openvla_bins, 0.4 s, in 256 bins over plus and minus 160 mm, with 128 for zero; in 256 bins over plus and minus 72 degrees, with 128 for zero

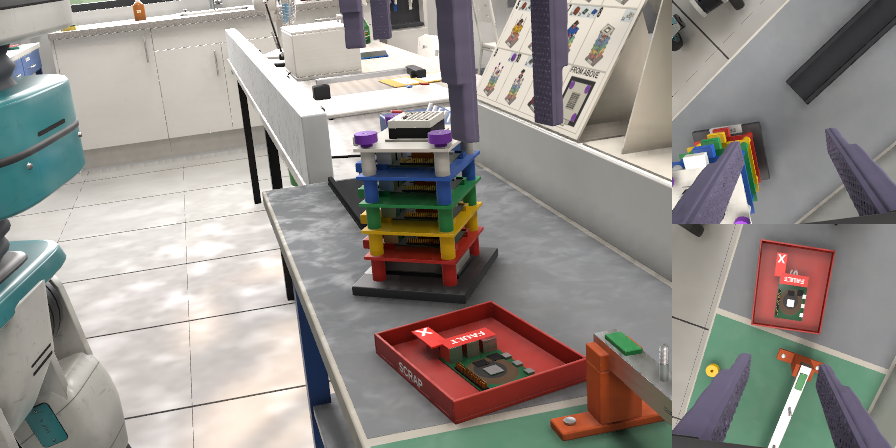R 131 -82 637, 11 95 31, 92 -21 33, 64. L 43 -246 1080, 10 95 30, 41 -32 85, 80. Base. Camera 379, -11 -95 -30

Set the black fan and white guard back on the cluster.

done
